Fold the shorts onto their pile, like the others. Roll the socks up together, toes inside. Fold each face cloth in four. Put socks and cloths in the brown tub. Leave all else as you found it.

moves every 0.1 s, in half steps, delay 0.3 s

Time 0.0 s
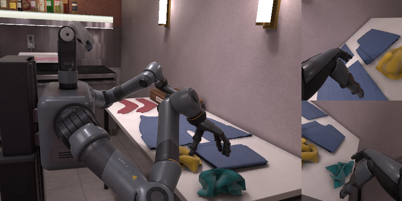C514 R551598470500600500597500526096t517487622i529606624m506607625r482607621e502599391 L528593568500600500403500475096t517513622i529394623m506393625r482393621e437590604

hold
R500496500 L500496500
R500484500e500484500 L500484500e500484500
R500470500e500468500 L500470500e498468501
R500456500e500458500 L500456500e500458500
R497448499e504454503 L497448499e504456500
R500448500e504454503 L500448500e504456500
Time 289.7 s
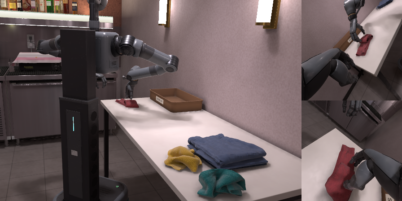C514 R464622755505599486466515593060t516509623i527585625m506585625r484585621e532547678 L401613797521598497403521513028t517475624i526431625m506431624r485431621e306535753

R500504500512500505500t500503500r500498500
R500508500524498508500t501508500i500498500m500498500r500496500
R500512496528498511500t500503500i500496500m500496500
R500512496528498511500t500505500i500498500m500498500r500497500
R501514497526498512500t499500500i500499500m500498500r500498500
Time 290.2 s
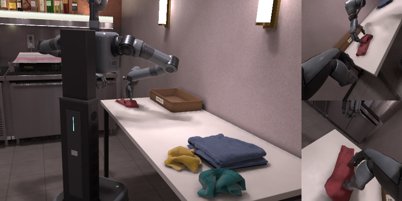C514 R464623756503600492465509593059t516510623i527585625m506585625r484585621e532548676 L401614797521598497403521513028t517475624i526431625m506431624r485431621e306535753

R498514496525498510500t500501500i500499500r500498500e486524451
R498514496521500507500t501506500i500496500m500498500e484526454
R500512496520500508500t500501500m500496500r500498500e478530453
R501512497518498509500t500503500i500498500m500498500r500496500e475534450
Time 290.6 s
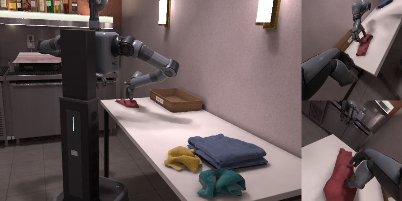C514 R463626756495599512464487592052t516514623i527582625m506582625r484581621e531553664 L401613796521598497403521513028t517475624i526431625m506431624r485431621e306535753

R501512497517498507500t500499500i500498500m500498500r500498500e468538449
R501514497519500506500t500501500r500496500e461540446
R502512495517500507500t501507499i500495499m500498499r500496500e458538447
R500510496511500504500t500501500i500498500m500499500r500498500
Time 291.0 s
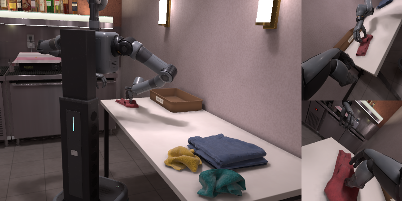C514 R463628756489596526464472589046t517517623i526579625m506579625r485578621e527559654 L401613796521598497403521513028t517475624i526431625m506431624r485431621e306535753

R500504500t500498500m500498500r500502500
R501502502500500500500i500501500
Rt500495501
hold
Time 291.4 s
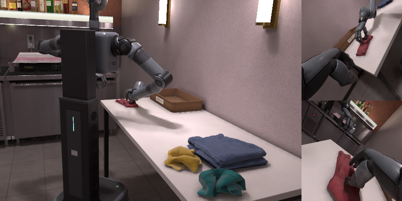C514 R463630755486593535465462586040t517520623i526576625m506578624r485575621e519566644 L401613796521598497403521513028t517475624i526431625m506431624r485431621e306535753

Rt499495501
hold
Rt500499500r500497500
R500504500503500501500t500506499i500498500m500499500r501494500
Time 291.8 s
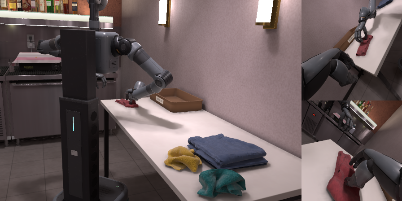C514 R463630755486593535465462586042t517518624i526576625m506577624r485577621e519566644 L401613797521598497403521513028t517475624i526431625m506431624r485431621e306535753

Rt500504500i500497500m500497500r500497500
R500504500503500501500t500504500i500495500m500495500r500497500
R501504502504500503500t500503500i500495500m500495500r500496500
Rt500504500i500496500m500495500
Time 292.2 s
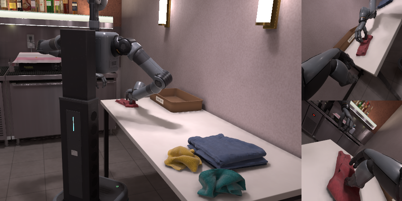C514 R463630755486592535465462586042t517518624i526576625m506577624r485575621e519567644 L401613797521598497403521513028t517475624i526431625m506431624r485431621e306535753

R501502502503500501500i500496500m500495500r501494500
R498502501504500503500t500503500i500496500m500495500
R498504501504500503500t500503500i500496500m500495500r500495500
Rt500503500i500496500m500495500
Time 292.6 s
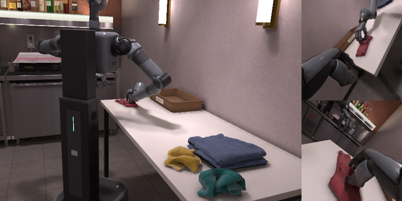C514 R463630755485592537465460585031t517524623i526571625m506571624r485570621e517568642 L401613796521598497403521513028t517475624i526431625m506431624r485431621e306535753

R500502500503500501500t500503500i500496500m500495500r500495500
Rt500503500i500496500m500495500
R500500500503500501500t500503500i500495500
Rt500503500
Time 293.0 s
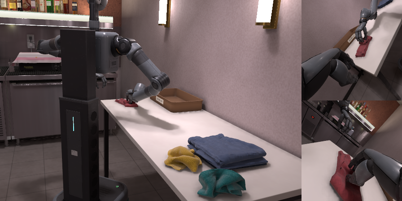C514 R463631755484591539466458584021t517528623i525566625m506564625r486564621e515570641 L401613796521598497403521513028t517475624i526431625m506431624r485431621e306535753

Rt500501500i500499500r500497500
Rt501507498i500497499m500497499r501494500
Rt501512497i499493498m500495499
Rt501515495i499492497m500495498
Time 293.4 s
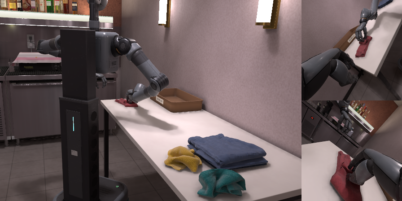C514 R463631755483590540466456583013t517531623i525561625m506561625r486561621e513571639 L401613796521598497403521513028t517475624i526431625m506431624r485431621e306535753

Rt501511497r500498499
Rt501510497i500494498m500496499r500498500
hold
hold
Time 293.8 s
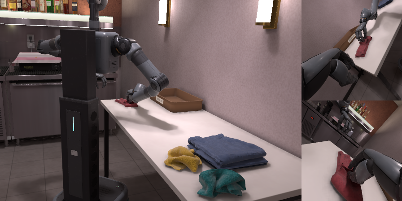C514 R463631755483590540466456583004t517538622i525558623m506558624r487555621e513571639 L401613796521598497403521513028t517475624i526431625m506431624r485431621e306535753

Rt501510497i499493498m500495498r500498500
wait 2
Rt502511496i499492497m500495498
Rr500499499
hold
R499498503497500499500
R497486504487500496500
R499478503475502490500
R503478501469502487500
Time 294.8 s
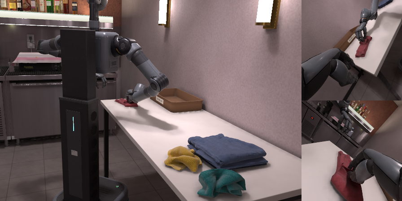C514 R463631755483590540466457583003t517538622i524558624m506557625r487552621e513571639 L401613796521598497403521513028t517475624i526431625m506431624r485431621e306535753

R504480500469502487500
R504480498470502488500
R500482496470502488500m500495498
R502486495469502487500
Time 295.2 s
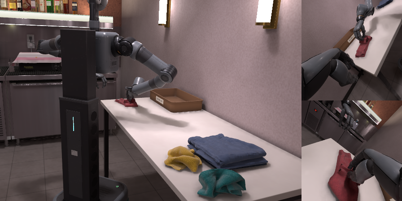C514 R463627755490597523464475590003t517538622i524557624m506557625r487552621e526559653 L401614797520598497403521513028t517475624i526431625m506431624r485431621e306535753

R502488495468502489500e514458567
R502490495468502489500m500495498
R504490494470502488500
R504490489470502490500
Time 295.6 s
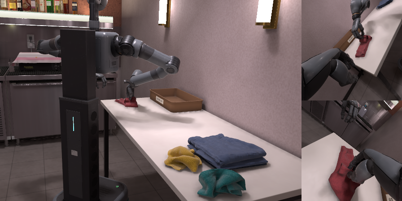C514 R464624754500600501465499594003t517538622i524557624m506557624r487552621e533548668 L401613796521598497403521513028t517475624i526431625m506431624r485431621e306535753

R504492487469502491500
R504494487468504489500
R505496488470504488500r500499500
R505500488470502488500
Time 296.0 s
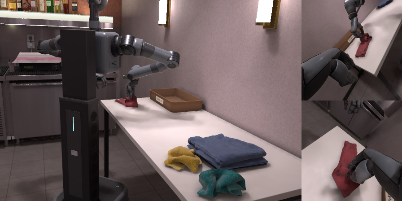C514 R465622751507597478467523592003t517537622i524557624m506557624r487552621e534541680 L401613797521598497403521513028t517475624i526431625m506431624r485431621e306535753

R505502488470502488500
R505506484469504491500
R506510481469506491500
R507514483470504490500
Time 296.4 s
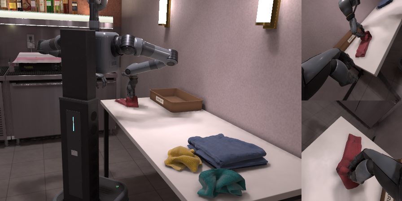C514 R467621747514589456472546584003t517537622i524556624m506557624r487552621e532539689 L401613797521598497403521513028t517475624i526431625m506431624r485431621e306535753

R506518486470504490500
R504522494469504491500
R501524502469502491500
R498528510469500491500
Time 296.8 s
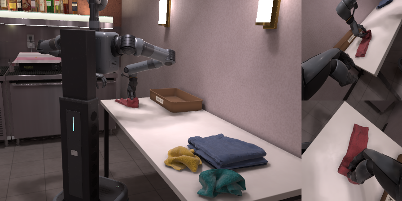C514 R468623743518577439478564574003t517537622i524556624m506557624r487552621e529539697 L401613796521598497403521513028t517475624i526431625m506431624r485431621e306535753

R497528513474500493500
R497516508487500496500
hold
R500500500500500500500
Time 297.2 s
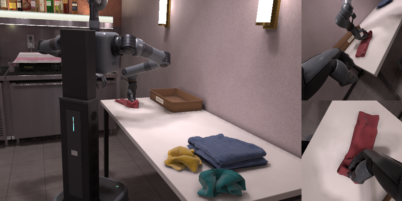C514 R468628743521556420485583554003t517537622i524556623m506556624r487552621e522544707 L401613797521598497403521513028t517475624i526431625m506431624r485431621e306535753

hold
R500500500
R500496500503500501500
R500484500510500502500
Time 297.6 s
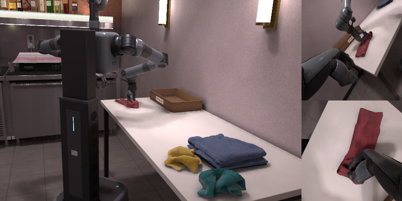C514 R468629744522553418486585551002t517537622i524556623m506556624r487551621e518545710 L401613796521598497403521513028t517475624i526431625m506431624r485431621e306535753

R499474498517500503500e524476481
R499472498519500506500
R501472497519500506500
R501472497523500506500
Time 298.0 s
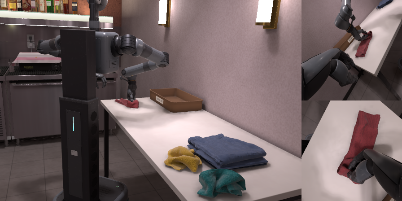C514 R468627744521557421485582555002t517537622i524556623m506556624r487551621e520545709 L401614797521598497403521513028t517475624i526431625m506431624r485431621e306535753

R500472496526502507500
R503472492526502507500
R504470489529502508500m500495498
R503472487530502507500
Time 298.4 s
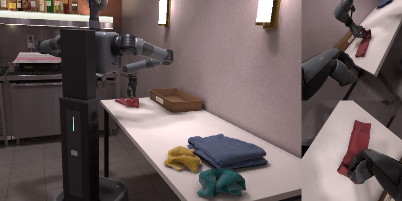C514 R468622744519571432482571568002t517538622i524556623m506556624r487551621e526539703 L401614797521598497403521513028t517475624i526431625m506431624r485431621e306535753

R501476488526502507500
R501486493513500504500
hold
hold
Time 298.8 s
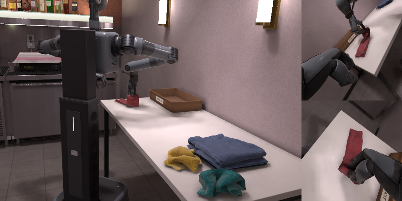C514 R468616742513585449479553582002t517538622i524556624m506557625r487551621e533535691 L401613796521598497403521513028t517475624i526431625m506431624r485431621e306535753

hold
hold
hold
R500502504489500496500
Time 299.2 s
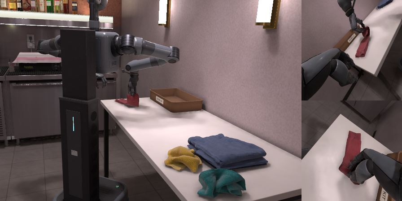C514 R468615742512587452479550584002t517538622i524556624m506557625r487551621e534534687 L401614797521598497403521513028t517475624i526431625m506431624r485431621e306535753

R498504510477500494500
R497504513471500492500
R496504511471500492500
R497504508471498492500
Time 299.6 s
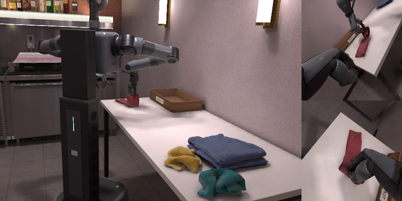C514 R469615742513585449479553582002t517538622i524556624m506557625r487551621e533534689 L401613796521598497403521513028t517475624i526431625m506431624r485431621e306535753

R497506508471498492500
R498506510472500494500
R498508510472500494500e468506547
R499510507471498492500
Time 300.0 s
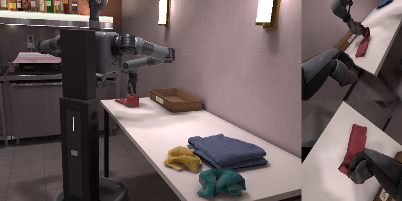C514 R468616744519569430483573567002t517538622i524556624m506556625r487551621e528536701 L401613797521598497403521513028t517475624i526431625m506431624r485431621e306535753

R499510507471498492500
R498512505471500492500
R498514505473500491500
R498516505473500491500
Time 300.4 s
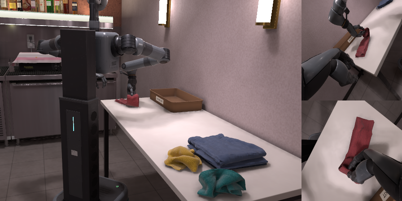C514 R468617745522551417487586549002t517538622i524556624m506556625r487551621e521538711 L401613797521598497403521513028t517475624i526431625m506431624r485431621e306535753

R498514505474500493500
R499508503485500496500
hold
R502500499
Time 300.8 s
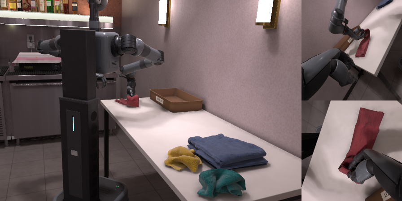C514 R468619746524533409492594532002t517538622i524556623m506556624r487551621e512542719 L401613796521598497403521513028t517475624i526431625m506431624r485431621e306535753

hold
R500500500500500500500
R499500498
R503502487
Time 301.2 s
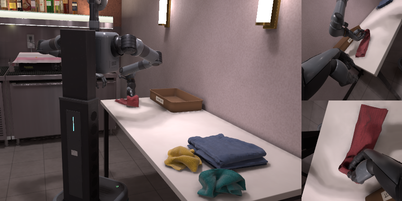C514 R468620746525526407493596526002t517538622i524556623m506556624r487551621e508544721 L401613796521598497403521513028t517475624i526431625m506431624r485431621e306535753

R507502479
R508502476498502501500
R506504481
R502508490
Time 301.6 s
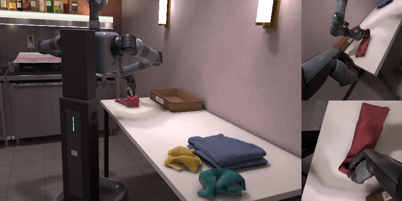C514 R468620744525526407493596525002t517538622i524556623m506556624r487551621e509544721 L401614797521598497403521513028t517475624i526431625m506431624r485431621e306535753

R501512497499500498500
R500518500497500499500
R500520500497500499500
R497514504
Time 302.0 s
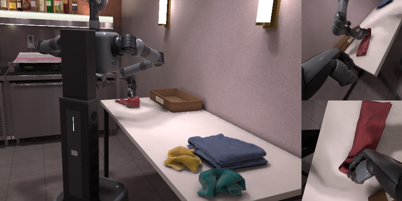C514 R469622741524526406493597525002t517538622i524556623m506556624r487551621e512545718 L401613796521598497403521513028t517475624i526431625m506431624r485431621e306535753

R497508508500498500500
R496504513500496500500
R494504519
R491502522500498500500
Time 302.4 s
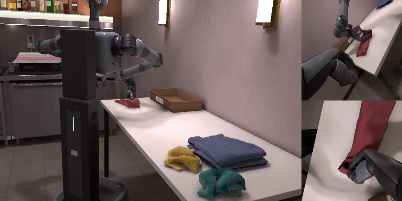C514 R469625742524524406494597523002t517538622i524556623m506556624r487551621e509547719 L401613796521598497403521513028t517475624i526431625m506431624r485431621e306535753

R491502522500496500500
R493504521503496501500
R493504521505496502500
R495504521508496503500
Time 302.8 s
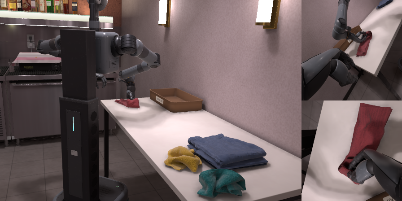C514 R467626746526524407493597523002t517538622i524556623m506556624r487551621e506548722 L401613797521598497403521513028t517475624i526431625m506431624r485431621e306535753

R496506518510496502500
R496506511513498503500
R500508504516498505500
R503512496521498507500e533488481
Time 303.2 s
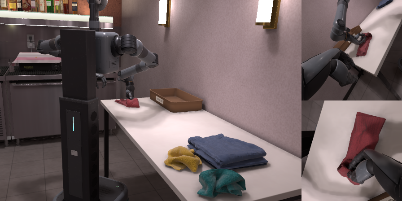C514 R466627751529528409491596527002t517538622i524556623m506556624r487551621e502548724 L401613797521598497403521513028t517475624i526431625m506431624r485431621e306535753

R503514492524500508500
R501508493517500507500
R500504496
hold
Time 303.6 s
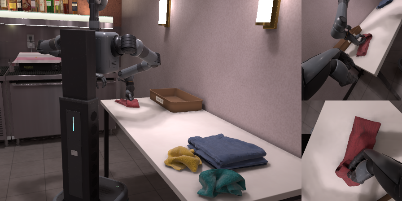C514 R466630752529542414487591540002t517538622i524556623m506556624r487551621e506547722 L401613797521598497403521513028t517475624i526431625m506431624r485431621e306535753

hold
R500500500
R501498497503502501500
R504484494513504504500
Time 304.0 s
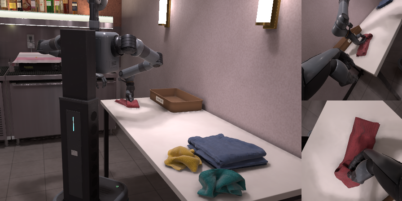C514 R466631751528547416485588544002t517538622i524556623m506556624r487551621e510546719 L401613797521598497403521513028t517475624i526431625m506431624r485431621e306535753

R504470487525504505500
R504470480530508507500
R504478476530512507500
R506484472530514505500
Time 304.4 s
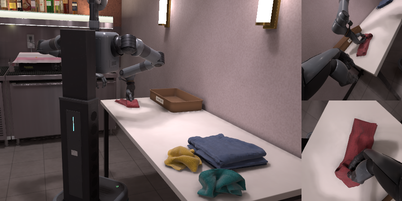C514 R466628750525553419484585551002t517538622i524556624m506556625r487551621e512545717 L401614797521598497403521513028t517475624i526431625m506431624r485431621e306535753

R505488470530516505500
R504490469530516505500
R504492464530516505500
R504494464530514505500
